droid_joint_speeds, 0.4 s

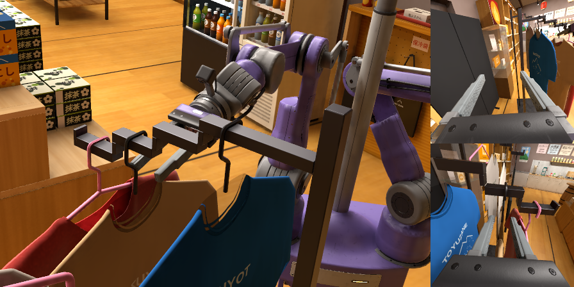R joints 19 -8 76 151 -14 32, 555 -397 1368, 86 -43 -28, -45 -90 0, 36. L joints 43 -45 75 90 68 84, 339 190 1345, 91 -42 -7, -42 -90 -8, 80. Torso joints 329. Camera 1274 -231 1797, -88 -9 -46, -14 99 8

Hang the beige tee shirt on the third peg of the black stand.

[0.02, 0.17, 0.07, 0.08, 0.01, -0.08, 0.73, 0.00, 0.00, 0.00, 0.00, 0.00, 0.00, 0.00, 0.000]
